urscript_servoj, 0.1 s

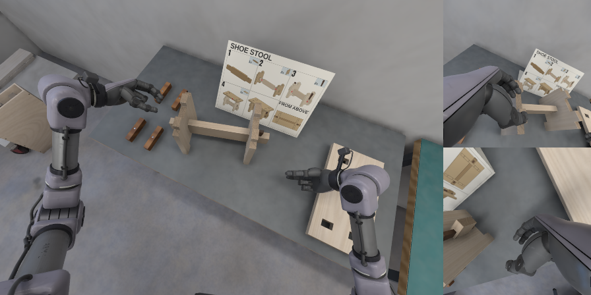R joints -5 30 128 60 -97 113, 388 -217 145, 3 93 -37, 18 -37 -91, 46, tips 15 17 125, 23 77 126, 5 78 126, -11 40 66, -27 38 59. L joints 21 36 116 71 -84 58, 524 250 304, -12 -82 -56, -95 -6 29, 40, tips 15 -19 124, 23 -74 125, 5 -74 125, -11 -40 66, -27 -37 59. Torso joints 474. Base. Camera 215 7 781, 36 4 -93, 11 -99 0
servoj([-0.0927, 0.5225, 2.2304, 1.0487, -1.6853, 1.9676]) # right
rq_move(134) # right
set_thumb([0.015, 0.017, 0.125]) # right
set_index([0.023, 0.077, 0.126]) # right
set_middle([0.005, 0.078, 0.126]) # right
set_ring([-0.011, 0.040, 0.066]) # right
set_little([-0.027, 0.038, 0.059]) # right
servoj([0.3603, 0.6317, 2.0241, 1.2466, -1.4662, 1.0173]) # left
rq_move(149) # left
set_thumb([0.015, -0.019, 0.124]) # left
set_index([0.023, -0.074, 0.125]) # left
set_middle([0.005, -0.074, 0.125]) # left
set_ring([-0.011, -0.040, 0.066]) # left
set_little([-0.027, -0.037, 0.059]) # left
set_torso([0.474])
set_base([0.000, 0.000, 0.0000])

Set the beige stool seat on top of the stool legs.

servoj([-0.0935, 0.5268, 2.2297, 1.0512, -1.6822, 1.9677]) # right
rq_move(133) # right
set_thumb([0.015, 0.016, 0.125]) # right
servoj([0.3613, 0.6276, 2.0243, 1.2436, -1.4683, 1.0173]) # left
set_thumb([0.015, -0.018, 0.124]) # left
set_little([-0.027, -0.038, 0.059]) # left
set_base([0.004, -0.012, -0.0514])
